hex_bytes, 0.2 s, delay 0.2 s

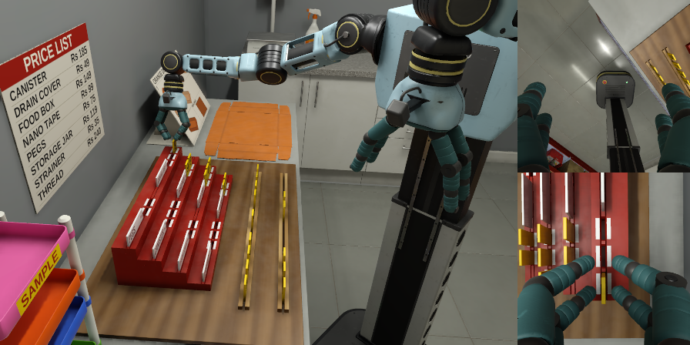R -249 583 1180, -2 92 -39, -100 0 6, 16, tips 19 -16 131, 19 16 131, -19 16 131, -19 -16 131. L 209 282 474, 0 100 0, -73 0 68, 112, tips 19 66 131, 19 -66 131, -19 -66 131, -19 66 131. Base. Camera 774, 2 51 86, 100 -4 0

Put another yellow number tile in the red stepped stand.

80A622829800800800DB7800800800800800800800800800800800800800800800800800800000800800800800800800800800800800800800800800800
